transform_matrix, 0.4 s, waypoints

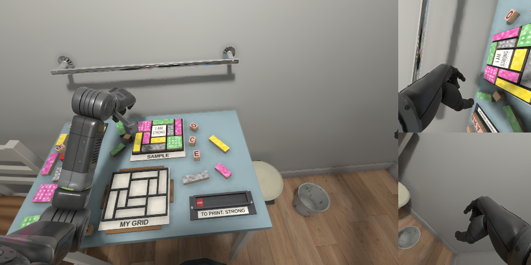R 612 -488 114, 36 -15 -92, 83 51 24, 34, tips 15 13 125, 15 80 125, 6 43 74, -10 40 66, -22 39 60. L 509 421 133, 19 48 -86, -97 21 -9, 34, tips 15 -13 125, 15 -80 125, 6 -44 74, -10 -40 66, -21 -39 59. Base. Camera 104 21 589, 63 19 -75, 27 -96 -2
right matrix: -0.434 0.827 0.357 0.612 0.848 0.509 -0.147 -0.488 -0.303 0.239 -0.922 0.114; gripper: 0.034; thumb: 0.015 0.013 0.125; index: 0.015 0.080 0.125; middle: 0.006 0.043 0.074; ring: -0.010 0.040 0.066; little: -0.022 0.039 0.060
left matrix: -0.134 -0.973 0.186 0.509 -0.850 0.209 0.483 0.421 -0.509 -0.093 -0.856 0.133; gripper: 0.034; thumb: 0.015 -0.013 0.125; index: 0.015 -0.080 0.125; middle: 0.006 -0.044 0.074; ring: -0.010 -0.040 0.066; little: -0.021 -0.039 0.059
base: 0.000 0.000 0.000

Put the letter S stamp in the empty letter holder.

right matrix: -0.434 0.827 0.358 0.612 0.848 0.509 -0.147 -0.488 -0.304 0.240 -0.922 0.115; middle: 0.006 0.044 0.075; little: -0.021 0.039 0.060
left matrix: -0.076 -0.994 0.078 0.485 -0.703 0.109 0.703 0.414 -0.707 -0.001 -0.707 0.060; little: -0.021 -0.039 0.060
